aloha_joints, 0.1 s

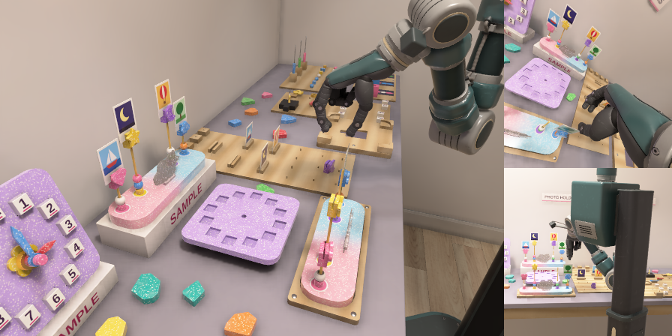R joints 1 -1 -24 139 -39 -114 41, 386 -127 1005, 5 -2 -100, 75 -66 4, 28, tips 15 25 125, 24 68 126, 7 69 126, -9 40 66, -22 39 60. Torso joints 801. Base. Camera 669 381 1255, -20 -83 -52, -97 23 1
[0.022, -0.010, -0.417, 2.422, -0.682, -1.995, 0.711, 0.29, 0.015, 0.025, 0.125, 0.024, 0.068, 0.126, 0.007, 0.069, 0.126, -0.009, 0.040, 0.066, -0.022, 0.039, 0.060, 0.801, 0.000, 0.000, 0.000]

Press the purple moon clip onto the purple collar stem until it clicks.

[-0.103, 0.096, -0.300, 2.489, -0.569, -1.928, 0.761, 0.30, 0.015, 0.025, 0.125, 0.024, 0.068, 0.126, 0.007, 0.069, 0.126, -0.010, 0.041, 0.065, -0.022, 0.039, 0.059, 0.801, 0.000, 0.000, 0.000]
